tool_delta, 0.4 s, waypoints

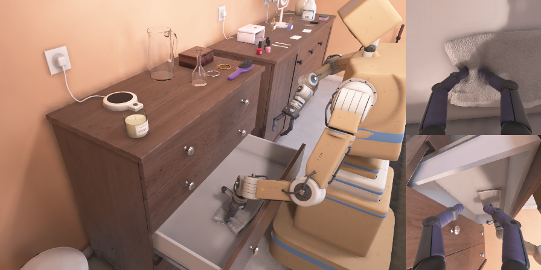R 395 803 1266, -52 77 -37, 57 0 -82, 38, tips 0 -28 146, 0 27 147. L 126 999 866, -20 97 14, 61 1 79, 18, tips 0 18 146, 0 -17 147. Camera 1020, 0 55 84, 100 -1 0

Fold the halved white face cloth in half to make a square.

R500500500500500500501t500500500i500500500 L500504501500500500482t500491500i500507500
